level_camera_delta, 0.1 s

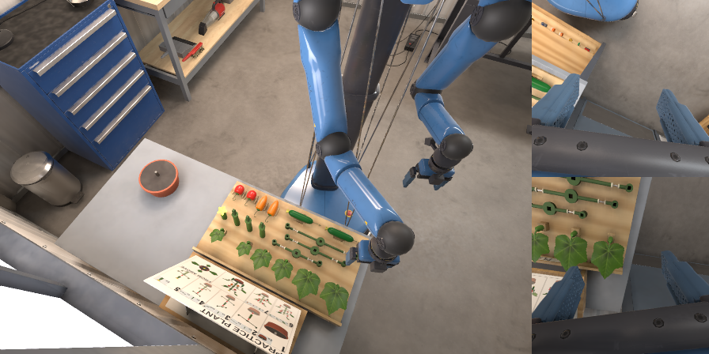R 276 868 204, -1 100 0, 99 1 -11, 94. L 524 915 482, 0 100 0, 99 0 -11, 94. Base. Camera 1158, -2 87 49, 100 2 0

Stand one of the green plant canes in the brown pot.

R497500501500500499500 L497499501500500499500 B500499500
